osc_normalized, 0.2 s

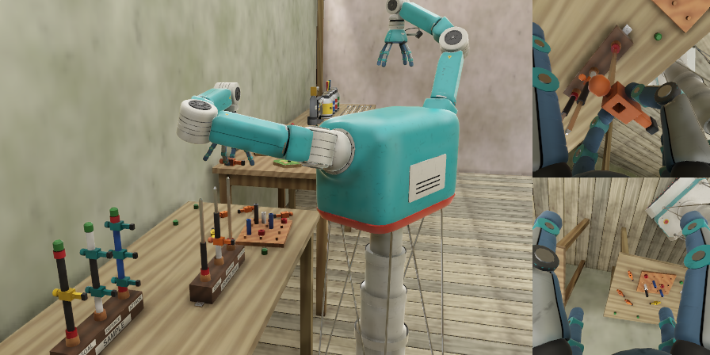R 314 -478 616, 0 0 -100, 0 100 0, 126, tips 0 -73 123, 72 0 123, 0 72 123, -72 0 123. L 405 283 348, 1 0 -100, 48 -88 0, 16, tips 0 14 123, 85 0 118, 0 -15 122, -76 0 122. Base. Camera -795 1207 728, 71 -64 -28, -67 -74 -2

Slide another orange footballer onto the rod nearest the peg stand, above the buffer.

[0.002, -0.001, -0.002, 0.000, 0.000, 0.000, -1.00, 0.000, 0.000, 0.000, 0.000, 0.000, 0.000, 0.000, 0.000, 0.000, 0.000, 0.000, 0.000, 0.005, 0.000, -0.004, 0.000, 0.000, 0.000, 0.99, 0.000, 0.000, 0.000, 0.000, 0.000, 0.000, 0.000, 0.000, 0.000, 0.000, 0.000, 0.000, -0.018, 0.006, 0.078]
